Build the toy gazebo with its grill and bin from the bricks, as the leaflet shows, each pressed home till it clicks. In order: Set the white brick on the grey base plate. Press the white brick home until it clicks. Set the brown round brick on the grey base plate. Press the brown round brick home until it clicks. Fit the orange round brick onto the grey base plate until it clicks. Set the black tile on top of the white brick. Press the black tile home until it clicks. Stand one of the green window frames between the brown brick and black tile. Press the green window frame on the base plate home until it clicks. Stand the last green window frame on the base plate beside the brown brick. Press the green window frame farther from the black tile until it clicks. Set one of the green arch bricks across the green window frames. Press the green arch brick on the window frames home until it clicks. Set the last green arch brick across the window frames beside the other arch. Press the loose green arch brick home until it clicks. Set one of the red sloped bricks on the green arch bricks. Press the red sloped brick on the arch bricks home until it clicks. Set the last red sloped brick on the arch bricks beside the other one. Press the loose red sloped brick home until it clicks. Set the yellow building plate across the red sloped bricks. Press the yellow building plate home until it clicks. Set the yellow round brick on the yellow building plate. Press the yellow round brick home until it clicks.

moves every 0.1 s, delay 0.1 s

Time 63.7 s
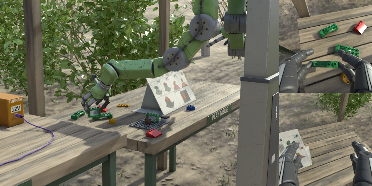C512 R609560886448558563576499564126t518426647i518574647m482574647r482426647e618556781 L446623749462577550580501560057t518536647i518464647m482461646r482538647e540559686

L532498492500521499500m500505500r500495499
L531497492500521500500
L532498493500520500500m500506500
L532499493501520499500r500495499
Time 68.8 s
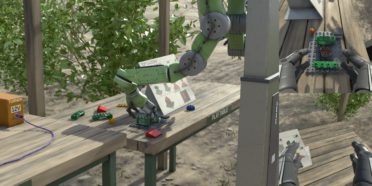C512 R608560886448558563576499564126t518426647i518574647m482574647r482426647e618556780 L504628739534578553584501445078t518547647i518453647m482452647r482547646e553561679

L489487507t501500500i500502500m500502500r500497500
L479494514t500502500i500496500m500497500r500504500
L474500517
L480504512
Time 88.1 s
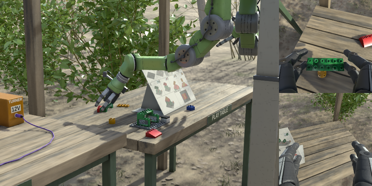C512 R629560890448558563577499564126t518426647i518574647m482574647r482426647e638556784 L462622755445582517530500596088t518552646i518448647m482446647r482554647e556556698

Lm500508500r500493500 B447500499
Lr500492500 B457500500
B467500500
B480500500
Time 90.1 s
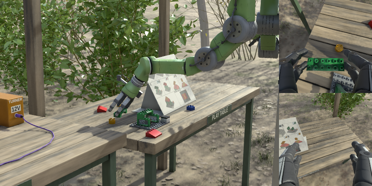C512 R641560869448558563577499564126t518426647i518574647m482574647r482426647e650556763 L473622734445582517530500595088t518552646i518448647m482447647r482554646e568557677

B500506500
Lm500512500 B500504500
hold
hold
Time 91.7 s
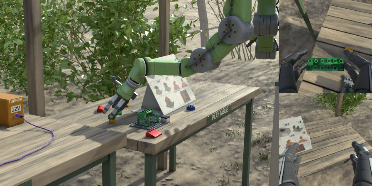C512 R635561860448558563577499564126t518426647i518574647m482574647r482426647e644556754 L468622725445582517530500595088t518552646i518448647m482447646r482553647e562557668

B500509500
B500508500
B500507500
B500505500
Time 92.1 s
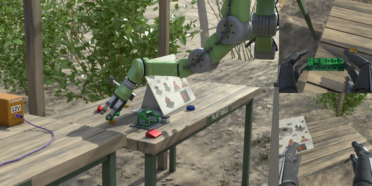C512 R633560857448558563577499564126t518426647i518574647m482574647r482426647e643556751 L466623722445582517530500595088t518552646i518448647m482447646r482553647e560557665

Lm500515500 B500503500
hold
Lm500516500r500484499 B500502500
B500504500
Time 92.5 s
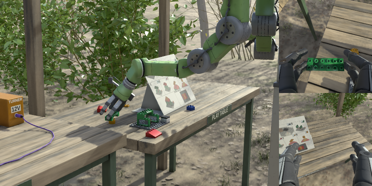C512 R633560856448558563577499564126t518426647i518574647m482574647r482426647e642556750 L465623721445582517530500595088t518552646i518448647m482447646r482553647e560557665

B500506500
Lr500484500 B500506500
hold
hold
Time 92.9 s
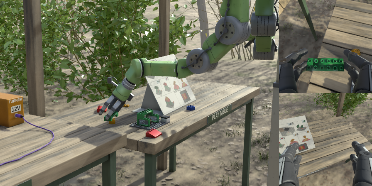C512 R631560854448558563577499564126t518426647i518574647m482574647r482426647e641556748 L464623719445582517530500595088t518552646i518448647m482447646r482553646e559557663

Lm500517500
Lr500483500
hold
hold
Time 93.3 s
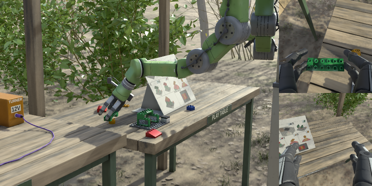C512 R632561855448558563577499564126t518426647i518574647m482574647r482426647e641556748 L464622720445582517530500595088t518552646i518448647m482447646r482553646e559557663

Lr500483501
hold
hold
Lm500518500
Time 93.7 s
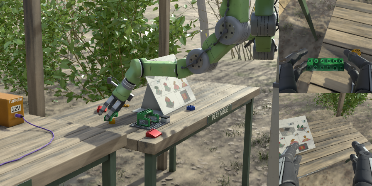C512 R632560854448558563577499564126t518426647i518574647m482574647r482426647e641556748 L464623720445582517530500595088t518552646i518448647m482447646r482553647e559557663

Lr500482500
L503497501
L511490504500502500500
L521484509500503500500
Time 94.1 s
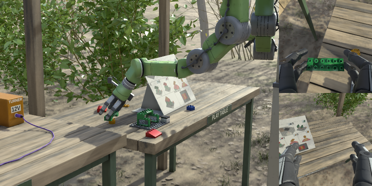C512 R632561854448558563577499564126t518426647i518574647m482574647r482426647e641556748 L466621721445582517531500595088t518552646i518448647m482447646r482553647e560557662

L533484514500505500500
L541486519500506500500
L545489521500507500500
L545492522500507500500m500519500r500481500
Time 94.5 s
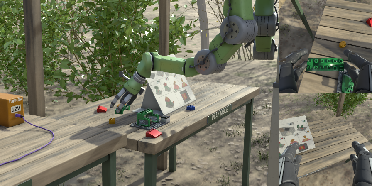C512 R632560854448558563577499564126t518426647i518574647m482574647r482426647e641556748 L482615728446582521538501592088t518552646i518448647m482447646r482553647e568557659

L545495522500507499500
L545498521501507499500
L545502521501507500500
L542509519500507500500
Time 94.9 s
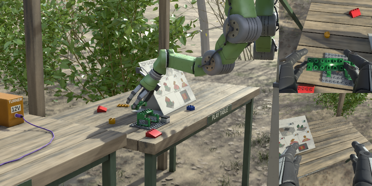C512 R632561854448558563577499564126t518426647i518574647m482574647r482426647e641556748 L500614738449582527547501588088t518552646i518448647m482447646r482553647e574558656

L534517516500506499500
L524523510500505499500
L512521505r500480500
L504516501501502500500m500520500
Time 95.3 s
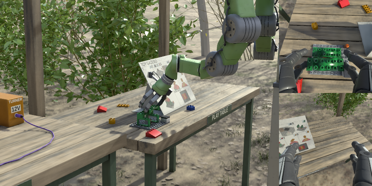C512 R632561854448558563577499564126t518426647i518574647m482574647r482426647e641556748 L511622743451582529553501585088t518552646i518448647m482447646r482553647e576559657

L501508499
hold
hold
hold
hold
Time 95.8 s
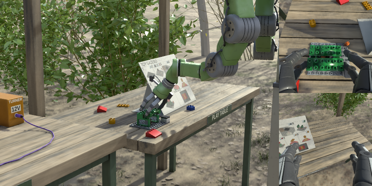C512 R632561854448558563577499564126t518426647i518574647m482574647r482426647e641556748 L511624743451582531554500584088t518552646i518448647m482447647r482553647e576559656

hold
L501499499
hold
Lm500521499r500479499
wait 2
L497500500
L494500502
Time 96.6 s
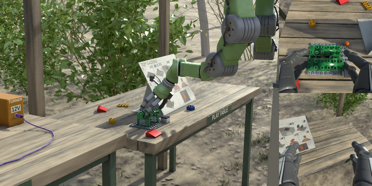C512 R632560854448558563577499564126t518426647i518574647m482574647r482426647e641556748 L511625744451582531554500584088t518552646i518448647m482447646r482553646e576559657

L495501502m500521500
L498501500
L500502498
L500502498
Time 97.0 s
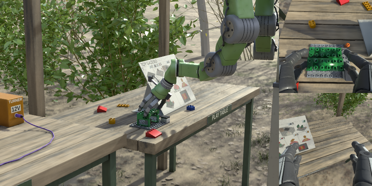C512 R632561854448558563577499564126t518426647i518574647m482574647r482426647e641556748 L510625744451582531553500584088t518552646i518448647m482447646r482553646e575559658

L500503499
L500503499m500522499
L501502499
L501502499m500522500r500479500
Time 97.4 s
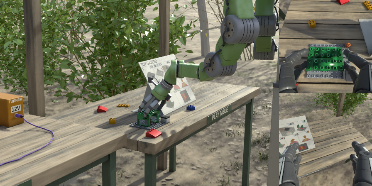C512 R632560854448558563577499564126t518426647i518574647m482574647r482426647e641556748 L510626744451582531554500584088t518552646i518448647m482447646r482553646e575559658

hold
Lm500523500
Lt500502500i500498500m500521500r500480500
Lt500507500i500492500m500515502r500486502
L500501499t500510500i500490500m500511503r500491503
Lm500509503r500493503
Lm500508502r500495502
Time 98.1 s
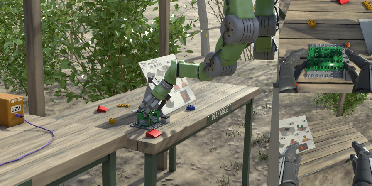C512 R632560854448558563577499564126t518426647i518574647m482574647r482426647e641556748 L510626744451582531554500584104t518561647i518440647m482446648r482553648e575559658

Lm500507502r500496502
Lm500505501r500498501
L500501499m500503501r500499500
Lt500499500m500502500r500500499
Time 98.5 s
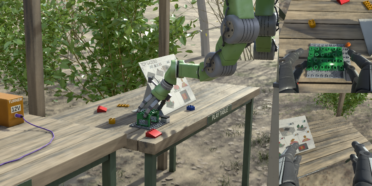C512 R632560854448558563577499564126t518426647i518574647m482574647r482426647e641556748 L510626744451582531554500584109t518563646i518438647m482446649r482554649e575559658

Lt500503500i500496500m500496500r500506499
Lm500494500r500508500
Lt500503500m500492500r500509499
Lm500492498r500506498
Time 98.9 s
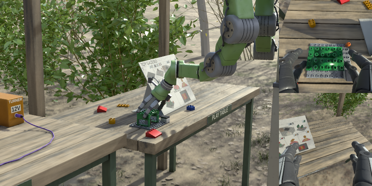C512 R632560854448558563577499564126t518426647i518574647m482574647r482426647e641556748 L510627744451582531554500584115t518566646i518434647m482440649r482562648e575560658

Lm500494498
Lr500502499
hold
hold
hold
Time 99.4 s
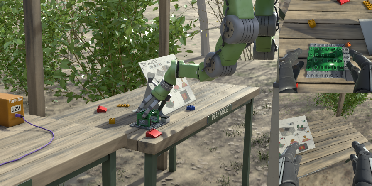C512 R632560854448558563577499564126t518426647i518574647m482574647r482426647e641556748 L510626744451582531554500584116t518566646i518434647m482434647r482566647e575560658

L501490499t500497500i500504500m500503500r500497500
L500482497t500492501i500509502m500508502r500491502
L495481491t500497500i500502500m500501500r500498500
L490488482t500496501i500506501m500506501r500494501
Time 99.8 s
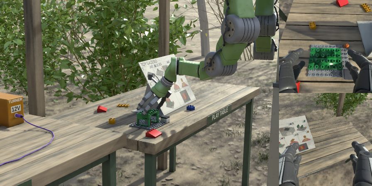C512 R632560854448558563577499564126t518426647i518574647m482574647r482426647e641556748 L509621743451582531554500584105t518561647i518439648m482439648r482560648e576559656

L481494471t500490501i500517501m500516501r500483501
L477501463t500501500i500502500m500501500r500498500
L484505473t500505499i500493499m500494498r500507499
L494508488
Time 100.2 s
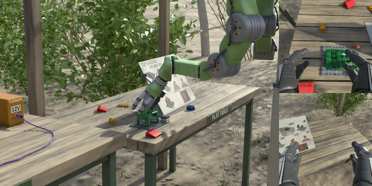C512 R632560854448558563577499564126t518426647i518574647m482574647r482426647e641556748 L501621731452582531554500584100t518560647i518444648m482443648r482556648e578559651

L500511497
L501514497
L501517495m500499500
L501518494
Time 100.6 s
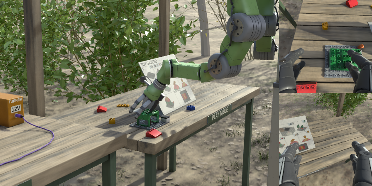C512 R632560854448558563577499564126t518426647i518574647m482574647r482426647e641555748 L501623731451581533553498584108t518562647i518438647m482438646r482563646e578560650

L502522493
L502525493
L503525493
L504522494r500497502
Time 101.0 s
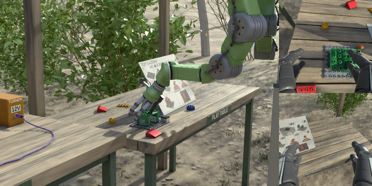C512 R632560854448557563577499564126t518426647i518574647m482574647r482426647e641555748 L500624730453580537553493584109t518563647i518438647m482437646r482565645e578560650

L504513497r500496503
L504502500
L503490501r500496503
L502481502
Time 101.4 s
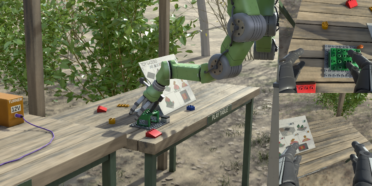C512 R632561854448558563577499564126t518426647i518574647m482574647r482426647e641556748 L501623731453582533553497585109t518563646i518438647m482437646r482563647e578560650

L500481502
Lr500500499
Lr500501499
hold
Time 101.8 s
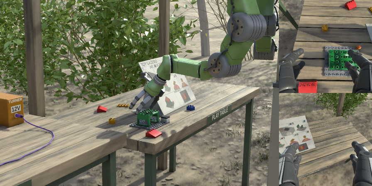C512 R632560854448558563577499564126t518426647i518574647m482574647r482426647e641556748 L501619731451582531554500584109t518563647i518438647m482437646r482561647e578559651

L501498497t500497500i500502499m500503500r500499499
L503491491t500492500i500507500m500509500r500493500
L507484482500499500500t500488500i500511500m500512500r500489500
L513490467t500490500i500512500m500512500r500488500
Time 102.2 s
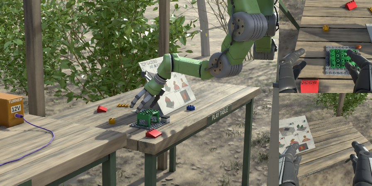C512 R632561855448558563577499564126t518426647i518574647m482574647r482426647e641556748 L502615728451582530553500585095t518555647i518444647m482445646r482556647e580558647

L517503455500498500500t500494500i500510500m500505500r500496500
L518516453500498500500t500496500i500505500m500505500r500495500
L515522459500498500500t500504500i500503500m500504500r500496500
L510525473t500495501i500516499m500518499r500482499
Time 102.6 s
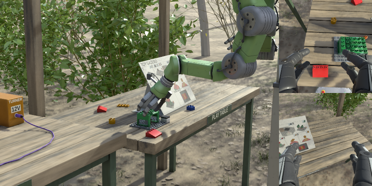C512 R632560854448558563577499564126t518426647i518574647m482574647r482426647e641556748 L509620710451582529551500586080t518549647i518453647m482453646r482548647e591557635

L505523486500499500500t500499500i500501500m500501500r500499500
L502515495t500494500i500504500m500504500r500496500
Lt500499499i500493500m500492500r500507500
Li500495500m500495500
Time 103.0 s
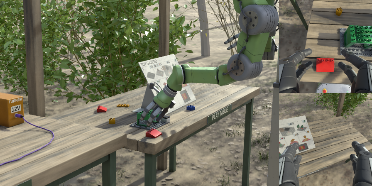C512 R632560854448558563577499564126t518426647i518574647m482574647r482426647e641556748 L511626707450582529551500586071t518546647i518458647m482458646r482542647e592558633

Lt500501500
L500501499
L500508499
L500517499
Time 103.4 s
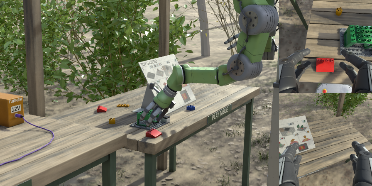C512 R632560854448558563577499564126t518426647i518574647m482574647r482426647e641556748 L511627707450582529550500586077t518547647i518454647m482454646r482546646e592558634

L500523499500499500500
L500524499t500497500i500503500m500503500r500497500
L500519500t500495500i500505500m500505500r500495500
L501514499t500495500m500505500r500495500
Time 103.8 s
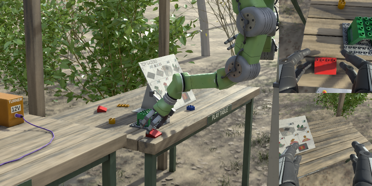C512 R632560854448558563577499564126t518426647i518574647m482574647r482426647e641556748 L511636707450582528550500587072t518544647i518456647m482456646r482544646e591560635

L501508499t500495500i500505500m500505500r500495500
Lt500495500i500505500m500505500r500495500
Lt500499500i500501500m500501500r500499500
Lt500493499i500510499m500510499r500490499
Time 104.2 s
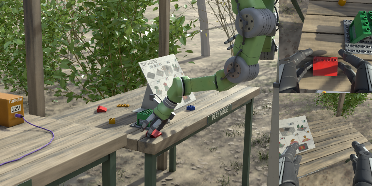C512 R632560854448558563577499564126t518426647i518574647m482574647r482426647e641556748 L511639707450582528550500587062t518539647i518461647m482461646r482539647e590560636

L500498499t500485497i500522496m500522496r500478496
L500490499500503500500t500479495i500530492m500531492r500469492
L500481499500507500500t500504501i500494501m500501500r500499500
L499477500500512500500
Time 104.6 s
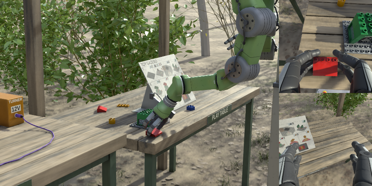C512 R632560854448558563577499564126t518426647i518574647m482574647r482426647e641556748 L511635707452582531554500584025t518523644i518482643m482463646r482537646e592559635

L499476500500517500500t500513503
L499476501500519500500
L499475503500520500500m500503500r500497500
L498476504500520500500
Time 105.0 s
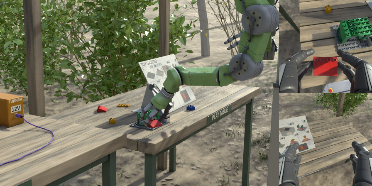C512 R632560854448558563577499564126t518426647i518574647m482574647r482426647e641556748 L511625708461582542573500568056t518536647i518464647m482461646r482539647e594557635

L498477505500520500500m500504500r500496500
L498478508500519500500
L498479510500519500500m500505500
L497481513500520500500r500495500
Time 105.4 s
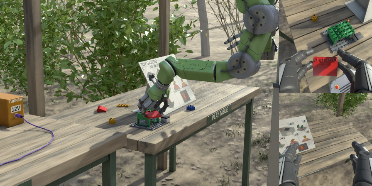C512 R632560854448558563577499564126t518426647i518574647m482574647r482426647e641556748 L510615712474582551589501545056t518536647i518464647m482462647r482538647e592557639

L497484516500520499500
L497488519500520499500m500505500
L497492521500519500500r500494500
L497495522500519500500m500506500
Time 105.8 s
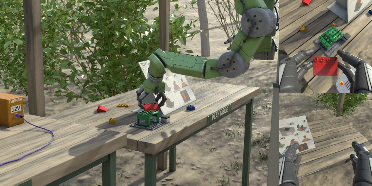C512 R632560854448558563577499564126t518426647i518574647m482574647r482426647e641556748 L510610720489582556598501518056t518536647i518464647m482462647r482538647e582557645

L497497523500520499500r500494499
L497500523500520499500r500494499
L497502522501519500500m500507499r500493499
L498504522501519500500
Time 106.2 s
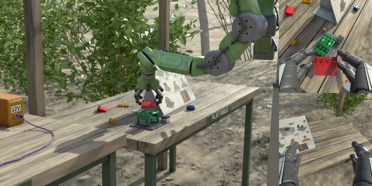C512 R632560854448558563577499564126t518426647i518574647m482574647r482426647e641556748 L509610730506582557599500490056t518536647i518464647m482462647r482538647e570556653

L498506522500519500500
L497508521500520500500m500508499r500493499
L497510519500519500500m500508498
L498512516500518500500
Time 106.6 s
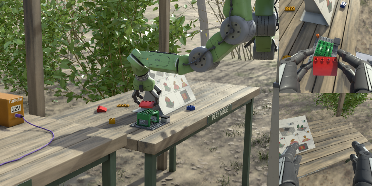C512 R632560854448558563577499564126t518426647i518574647m482574647r482426647e641556748 L508614739522582553593500462056t518536647i518464647m482462647r482538647e557554662

L499513513500516500500r500492499
L499513508500511500500m500508499
L500512503500506500500
L500507500r500491498
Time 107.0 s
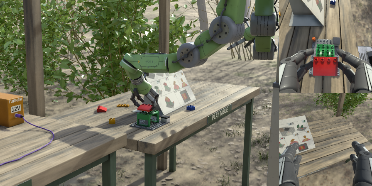C512 R632561855448558563577499564126t518426647i518574647m482574647r482426647e641556748 L508620743531582548585499447056t518536647i518464647m482463646r482538647e549551669

Lm500509499
Lr500491498
Lr500490499
hold
